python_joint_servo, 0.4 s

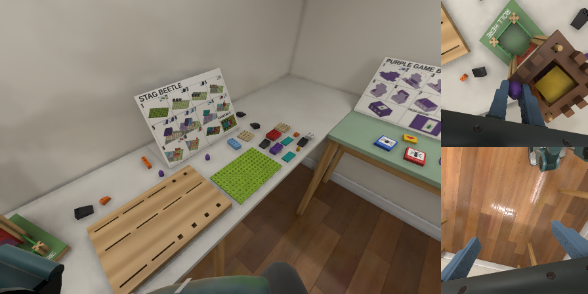R joints 38 111 -32 133 -73 84 -150, 270 -389 281, 1 1 -100, 0 100 1, 110. L joints 98 120 -92 103 87 -96 5, 194 616 226, 1 0 -100, -38 93 0, 19. Torso joints 407. Base. Camera 110 21 583, 72 20 -66, 27 -96 0
right.servo_j([0.668, 1.942, -0.566, 2.325, -1.268, 1.459, -2.621])
right.gripper.move(0.110)
left.servo_j([1.715, 2.096, -1.601, 1.790, 1.524, -1.670, 0.079])
left.gripper.move(0.019)
torso.move(0.407)
base.move(0.000, 0.000, 0.000)

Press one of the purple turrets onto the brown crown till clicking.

right.servo_j([0.663, 1.934, -0.550, 2.326, -1.268, 1.470, -2.611])
left.servo_j([1.710, 2.093, -1.637, 1.781, 1.520, -1.635, 0.074])
left.gripper.move(0.000)
